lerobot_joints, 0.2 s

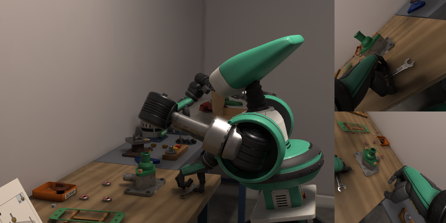R joints 142 90 -102 132 -80 73 -165, 421 -245 185, -1 2 -100, 86 51 0, 14, tips 15 26 124, 16 67 125, 7 43 74, -10 40 66, -21 39 60. L joints 123 -1 -112 132 56 -90 134, 325 -77 -2, 11 -1 -99, -99 6 -11, 18, tips 17 -24 106, 17 -70 108, 6 -43 75, -10 -40 66, -22 -39 60. Torso joints 163. Base. Camera -100 1495 575, 31 -94 -17, -95 -31 1
{"right_j1.pos": 141.7, "right_j2.pos": 89.9, "right_j3.pos": -102.5, "right_j4.pos": 132.0, "right_j5.pos": -80.1, "right_j6.pos": 72.6, "right_j7.pos": -165.2, "right_grip.pos": 14, "right_thumb_x.pos": 14.7, "right_thumb_y.pos": 26.0, "right_thumb_z.pos": 124.3, "right_index_x.pos": 15.5, "right_index_y.pos": 66.8, "right_index_z.pos": 125.4, "right_middle_x.pos": 6.6, "right_middle_y.pos": 43.1, "right_middle_z.pos": 74.1, "right_ring_x.pos": -10.0, "right_ring_y.pos": 40.3, "right_ring_z.pos": 66.0, "right_little_x.pos": -21.0, "right_little_y.pos": 39.4, "right_little_z.pos": 59.5, "left_j1.pos": 122.7, "left_j2.pos": -0.5, "left_j3.pos": -111.6, "left_j4.pos": 131.7, "left_j5.pos": 56.2, "left_j6.pos": -89.6, "left_j7.pos": 133.9, "left_grip.pos": 19, "left_thumb_x.pos": 16.6, "left_thumb_y.pos": -23.6, "left_thumb_z.pos": 106.4, "left_index_x.pos": 16.9, "left_index_y.pos": -70.2, "left_index_z.pos": 107.6, "left_middle_x.pos": 6.3, "left_middle_y.pos": -43.4, "left_middle_z.pos": 74.6, "left_ring_x.pos": -10.2, "left_ring_y.pos": -40.3, "left_ring_z.pos": 66.3, "left_little_x.pos": -21.8, "left_little_y.pos": -39.0, "left_little_z.pos": 59.9, "t1.pos": 162.7, "forward.pos": 0.0, "left.pos": 0.0, "turn_left.pos": 0.0}

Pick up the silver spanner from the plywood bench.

{"right_j1.pos": 141.7, "right_j2.pos": 89.9, "right_j3.pos": -102.5, "right_j4.pos": 131.9, "right_j5.pos": -80.1, "right_j6.pos": 72.6, "right_j7.pos": -165.2, "right_grip.pos": 14, "right_thumb_x.pos": 14.3, "right_thumb_y.pos": 25.5, "right_thumb_z.pos": 124.3, "right_index_x.pos": 15.4, "right_index_y.pos": 66.9, "right_index_z.pos": 125.4, "right_middle_x.pos": 6.5, "right_middle_y.pos": 43.1, "right_middle_z.pos": 74.2, "right_ring_x.pos": -10.1, "right_ring_y.pos": 40.3, "right_ring_z.pos": 65.9, "right_little_x.pos": -20.7, "right_little_y.pos": 39.5, "right_little_z.pos": 59.6, "left_j1.pos": 122.7, "left_j2.pos": -0.6, "left_j3.pos": -111.7, "left_j4.pos": 131.6, "left_j5.pos": 56.2, "left_j6.pos": -89.6, "left_j7.pos": 133.9, "left_grip.pos": 12, "left_thumb_x.pos": 17.5, "left_thumb_y.pos": -28.2, "left_thumb_z.pos": 106.3, "left_index_x.pos": 17.7, "left_index_y.pos": -66.0, "left_index_z.pos": 107.6, "left_middle_x.pos": 6.3, "left_middle_y.pos": -43.4, "left_middle_z.pos": 74.7, "left_ring_x.pos": -10.2, "left_ring_y.pos": -40.4, "left_ring_z.pos": 66.4, "left_little_x.pos": -21.5, "left_little_y.pos": -39.0, "left_little_z.pos": 59.9, "t1.pos": 162.6, "forward.pos": 0.0, "left.pos": 0.0, "turn_left.pos": 0.0}
